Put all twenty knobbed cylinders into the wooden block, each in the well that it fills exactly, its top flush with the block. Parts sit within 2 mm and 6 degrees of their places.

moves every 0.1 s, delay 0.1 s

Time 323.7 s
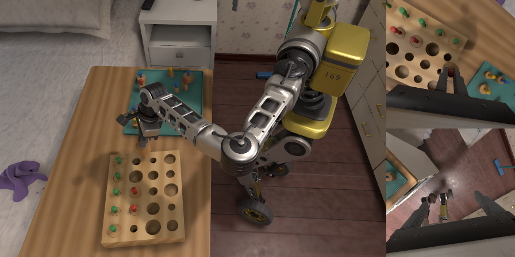C554 R548673545500600500546500589110e617601556 L453699376472595490464500593014e523646336

L487507455500488501500
L491511466500491500500
L495511482499495500500
L498508495
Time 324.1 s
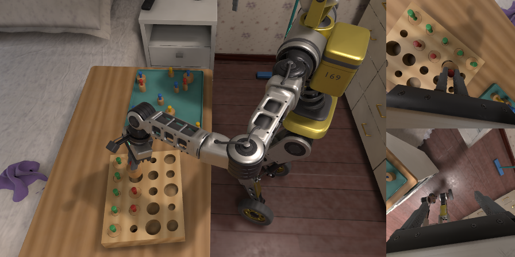C554 R548673545500600500546500589110e617601556 L448702358474595485449500586014e526646334

L499504501
L500502501
hold
hold
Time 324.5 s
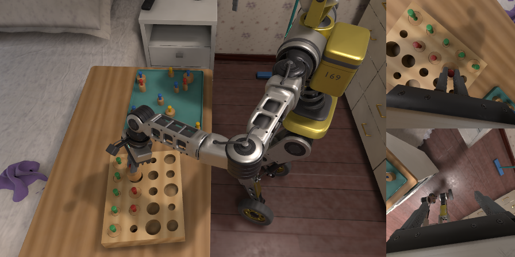C554 R548673545500600500546500589110e617601556 L447704358473595484449500586014e526646334

hold
L501504501
L501509502
L501511501
L500510501
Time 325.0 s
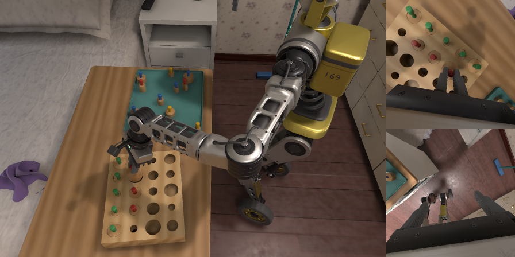C554 R548673545500600500546500589110e617601556 L448707359473595484449500586014e526646334

L500513500
L500516500
L500516500
L501514500
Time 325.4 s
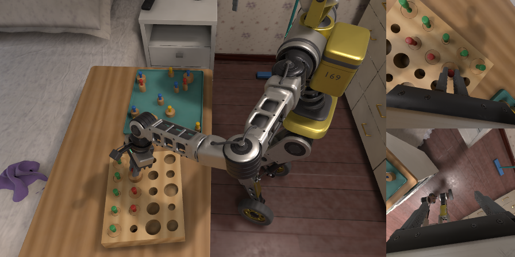C554 R547673545500600500546500589110e617601556 L448712359473595484449500586014e525646334

L500510500
L500507500
hold
hold
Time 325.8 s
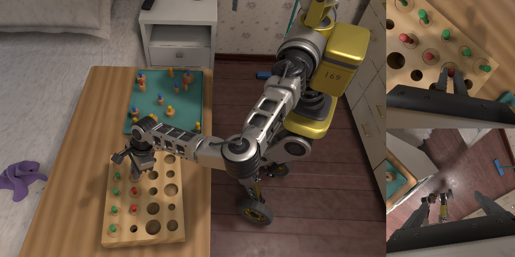C554 R548673545500600500546500589110e617601556 L448716359473595484449500586015e524647335

hold
L500501500500500500522
hold
hold
hold
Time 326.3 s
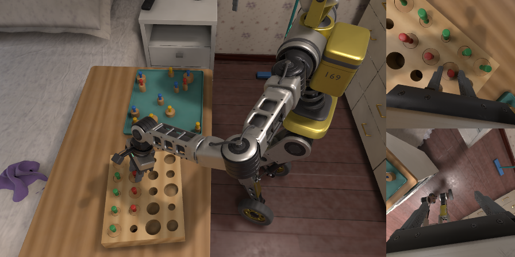C554 R548673545500600500546500589110e617601556 L448717359473595484449500586036e524647335

L501492502
L502479504500501500500
L505475517500504500500
L512482536500508500500
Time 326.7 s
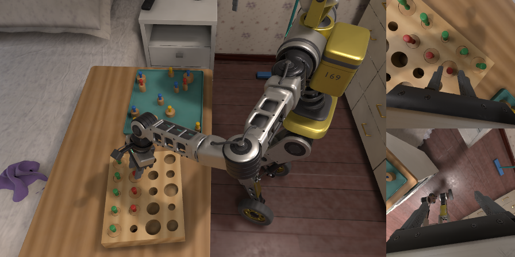C554 R547673545500600500546500589110e617601556 L448711360473595484450500587036e525647334

L516491550500511500500
L518496554500512500500
L518499555500512499500
L518499554500512499500
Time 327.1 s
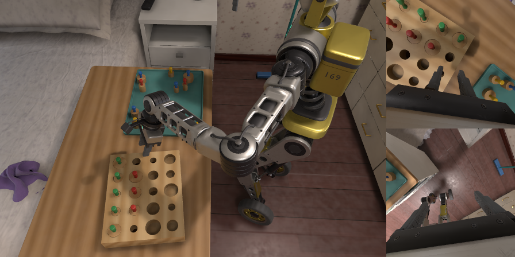C554 R548673545500600500546500589110e617601556 L455707381471595489464500593036e523647336

L518500555501512500500
L519500555501512500500
L519500554500513500500e476504522
L518500554500513500500
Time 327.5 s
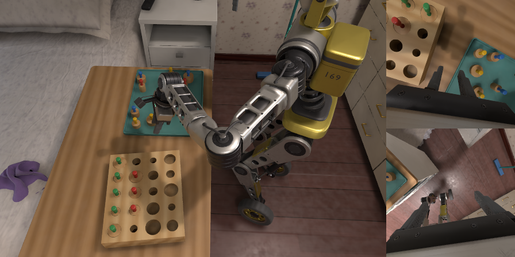C554 R548673545500600500546500589110e617601556 L463707404469595494482500598036e515650342

L518500554500512500500
L519501555500512499500
L519500555500512499500
L518500555501512500500
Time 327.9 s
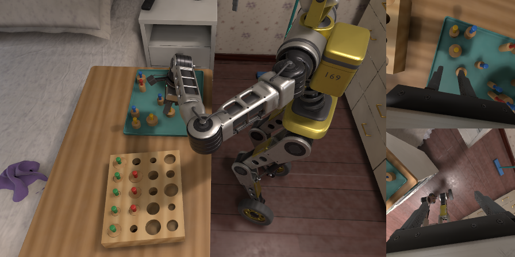C554 R548673545500600500546500589110e617601556 L471707427469595500500500600036e504652355

L518500554501512500500
L519500554500512500500
L519500555500512500500
L519501555500513500500e487502548
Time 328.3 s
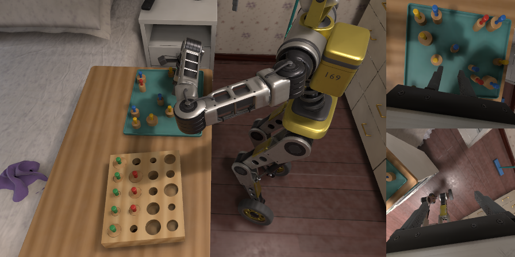C554 R547673545500600500546500589110e617601556 L479707450470595505518500598036e495655373

L517504549500512500500e491500543
L515507541501509500500e496505538
L510509529501506500500e499507526
L505508513
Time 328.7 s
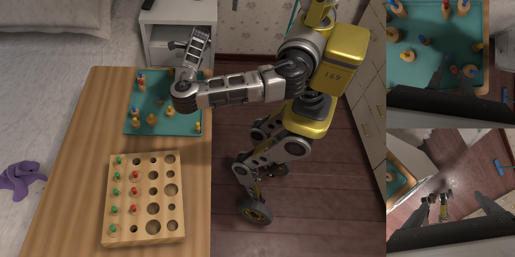C554 R547673545500600500546500589110e617601556 L486709470471595510532500595036e491656392

L501506503
L499503499
hold
hold
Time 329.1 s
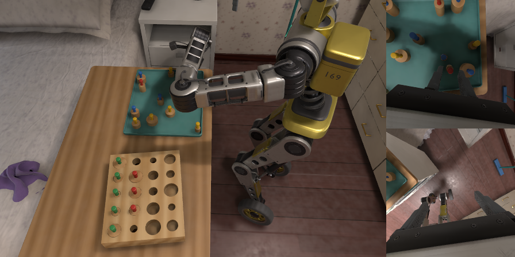C554 R548673545500600500546500589110e617600556 L487712471471595510534500594036e491658395

hold
L500511501
L499521501
L499521501
L500513501
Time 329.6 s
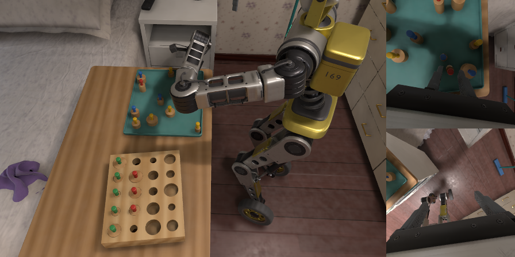C554 R548673545500600500546500589110e617600556 L487716472471595510534500594036e491660395

hold
L500502500
hold
hold
L500500500500500500464
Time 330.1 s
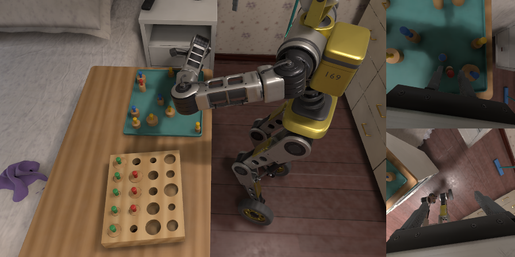C554 R548673545500600500546500589110e617600556 L486720472471595511534500594036e492662395

hold
hold
hold
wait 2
L500485500
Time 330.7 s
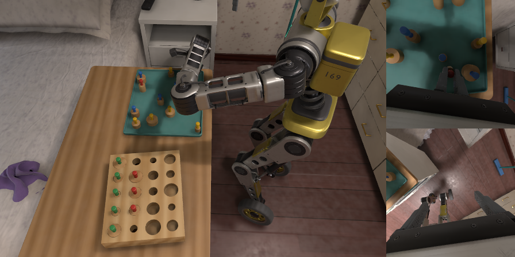C554 R548673545500600500546500589110e617600556 L486720472471595510534500594015e492662395

L500470498
L498459490500498500500
L496457480500496500500
L492463467500493500500
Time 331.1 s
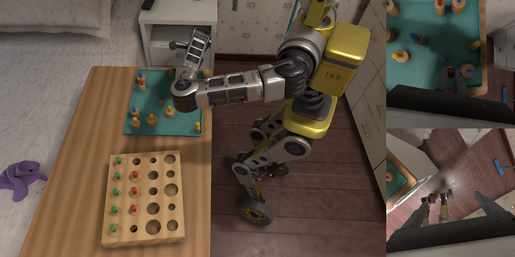C554 R548673545500600500546500589110e617600556 L486709470471595510533500594015e491657393

L489473457499491500500
L488483450499489500500
L488490447500488500500
L488495446500488500500
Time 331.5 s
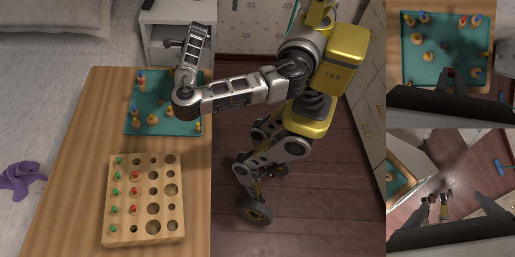C554 R547673545500600500546500589110e617600556 L482697453469595507521500598015e492650378

L488499446499488499500
L488500446499488499500
L488500446500488500500
L488500446500489500500
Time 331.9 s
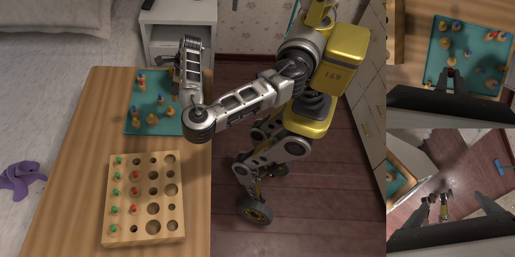C554 R547673545500600500546500589110e617600556 L477695431469595501503500600015e501649358

L488500447500489500500
L488500447499488500500
L488500446499488500500
L488500446500488500500
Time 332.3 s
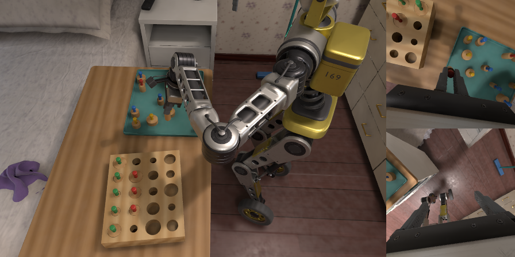C554 R548673545500600500546500589110e617600556 L472695408470595496486500599015e514647343

L488500446500488500500
L488500446500488500500
L488500446499489500500
L488500446499489501500
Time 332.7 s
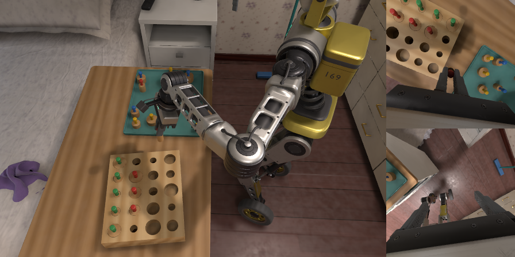C554 R548673545500600500546500589110e617600556 L467695385471595491469500595015e527645333

L488500446500488501500e519498490
L489500446500488500500e516500493
L489500446500488500500e513500495
L489500446499488500500e510499496
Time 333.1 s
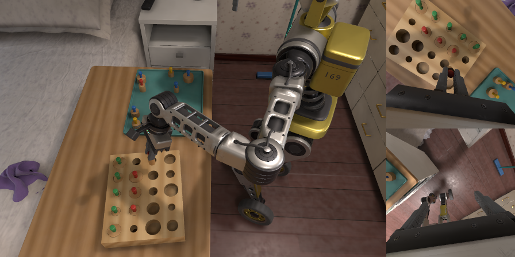C554 R548673545500600500546500589110e617601556 L461695362473595486453500588015e536643329

L489499447499488500500e506501497
L488500447500489500500e501500500
L488502447500489500500
L489504447499488501500
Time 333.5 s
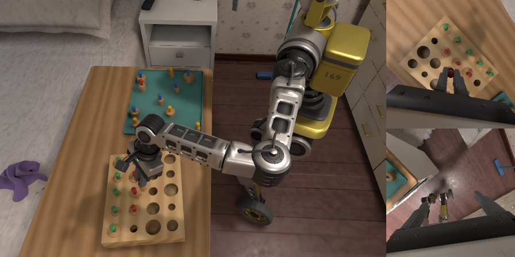C554 R547673545500600500546500589110e617600556 L456695339476595482439500579015e539643328

L489507449499489501500
L491514460499491500500
L494520473499494500500
L497517487
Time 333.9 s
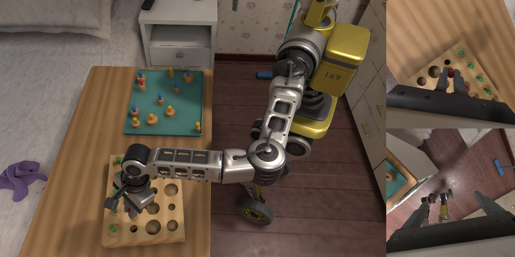C554 R548673545500600500546500589110e617601556 L452699318479595478427500568015e536643329

L499510496
L500504500500500500500
L500502501
hold
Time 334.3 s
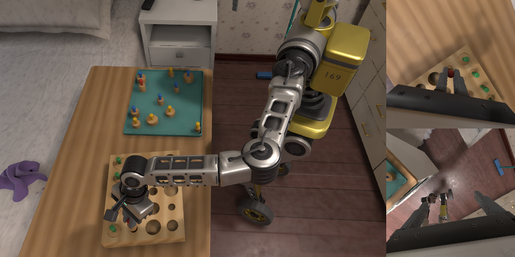C554 R548673545500600500546500589110e617601556 L451704314479595477426500567015e534644330

hold
hold
L499505501
L499510501
L500511501
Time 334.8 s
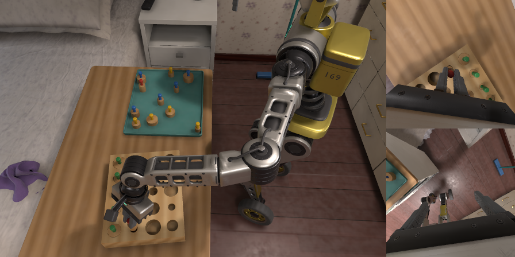C554 R548673545500600500546500589110e617600556 L451705315479595477426500567015e534644330

L500510501
L500513500
L500517500
L500516500
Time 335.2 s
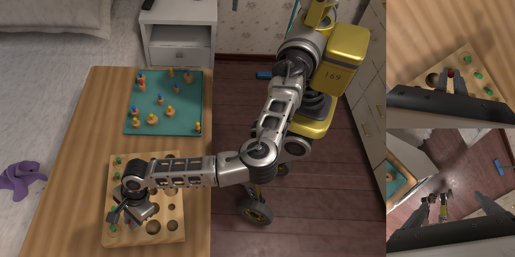C554 R548673545500600500546500589110e617600556 L451710315480595477425500567015e533644330

L500514500
L500510500
L500507500
L500504500
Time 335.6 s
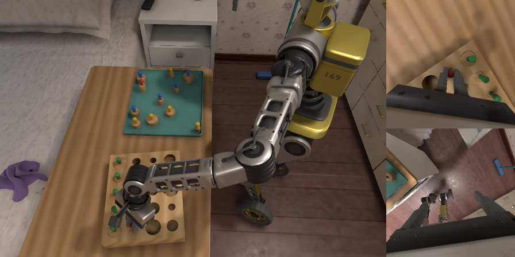C554 R548673545500600500546500589110e617600556 L451716315480595477425500567015e532645331

hold
hold
L500501500500500500522
hold
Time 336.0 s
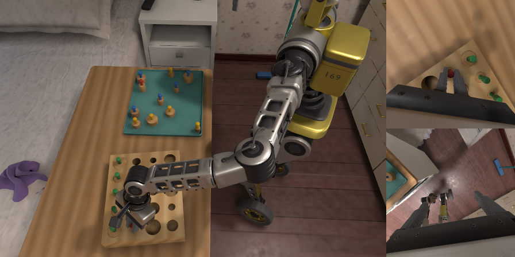C554 R548673545500600500546500589110e617600556 L451716315479595477425500567017e532645331

hold
hold
L500492501
L500479503500501500500
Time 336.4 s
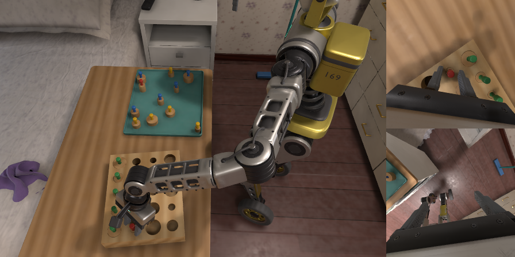C554 R548673545500600500546500589110e617601556 L451716315479595477425500567037e532645331

L499473516500504500500
L497478536500508500500
L495486551500510500500
L495493557500512500500
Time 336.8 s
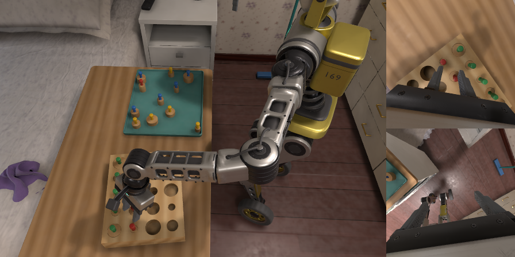C554 R548673545500600500546500589110e617600556 L450707325477595478431500572037e534644330

L495497558500513500500
L495499558500512499500
L495500558501512499500
L495500558501512500500
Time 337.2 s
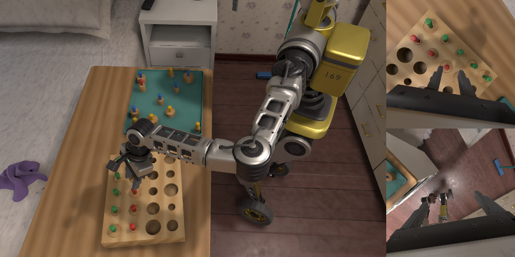C554 R548673545500600500546500589110e617600556 L448705350474595482445501584037e530645332

L495500558500513500500
L495500558500513500500
L495500558501512500500e475504517
L496500557500512500500e474503520
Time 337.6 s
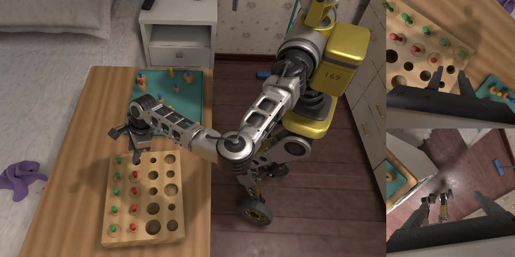C554 R547673545500600500546500589110e617600556 L446705375471595488461500592037e521647337

L496500557500513500500e474504523
L496501557500513500500e474504525
L495500558501512500500
L495499558501512500500
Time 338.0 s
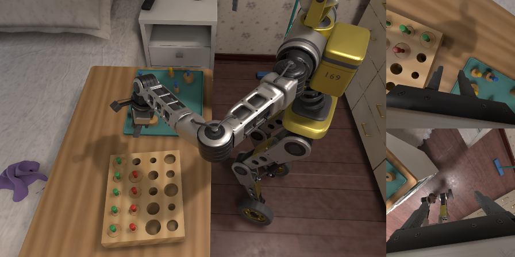C554 R548673545500600500546500589110e617601556 L445706399470595493479500598037e510649347

L496500558500512500500
L496500558500512500500
L496500558500513500500
L496500557500513500500
